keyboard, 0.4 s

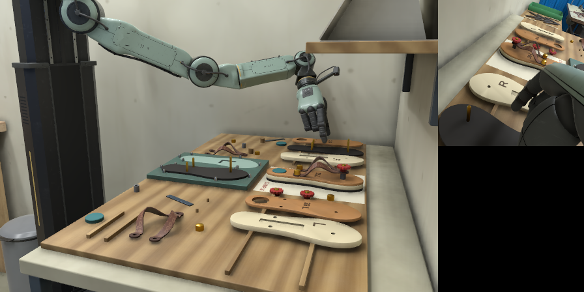R 334 267 1190, 32 94 -11, -35 0 -94, 52, tips 19 7 149, 20 105 150, 8 53 89, -13 49 80. Base. Camera 343, 0 25 97, 100 0 0

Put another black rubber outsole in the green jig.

> f33 s1
